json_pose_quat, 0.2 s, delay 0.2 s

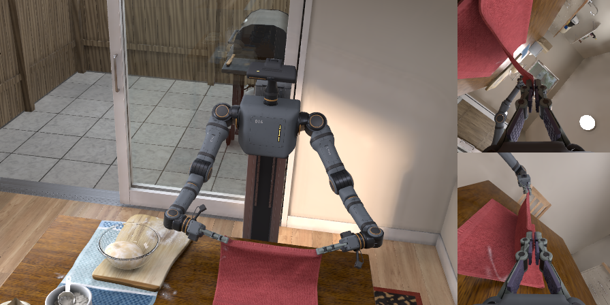R 671 -102 169, 21 97 -13, 75 -7 66, 2. L 665 269 168, 41 -90 -13, 67 20 72, 2. Camera 2259 110 1376, -88 -12 -46, -15 99 4
{"right": {"position": [0.671, -0.102, 0.169], "rotation": [0.205, -0.379, -0.650, -0.626], "gripper": 0.002}, "left": {"position": [0.665, 0.269, 0.168], "rotation": [0.649, 0.624, 0.420, -0.112], "gripper": 0.002}}

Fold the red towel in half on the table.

{"right": {"position": [0.627, -0.103, 0.125], "rotation": [0.181, -0.262, -0.773, -0.549], "gripper": 0.000}, "left": {"position": [0.619, 0.268, 0.123], "rotation": [0.585, 0.732, 0.336, -0.093], "gripper": 0.000}}
